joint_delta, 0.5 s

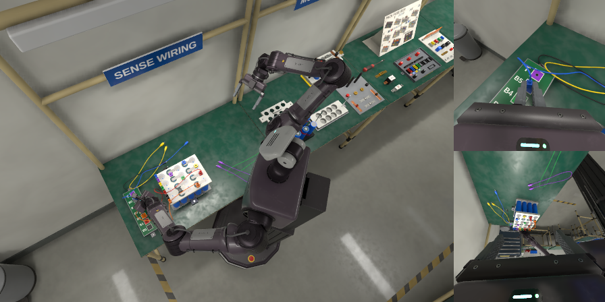R joints 32 147 -62 122 -19 68 46, 268 -420 446, 23 63 -74, -94 34 0, 110. L joints 66 19 -122 53 -6 -20 -64, 688 139 49, 70 -11 -71, -16 -99 0, 11. Torso joints 832. Base. Camera 183 390 1560, 7 -42 -91, -95 -30 7

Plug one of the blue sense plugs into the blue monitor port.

R499499500500500499500500 L497499499497507501499515 B500500500
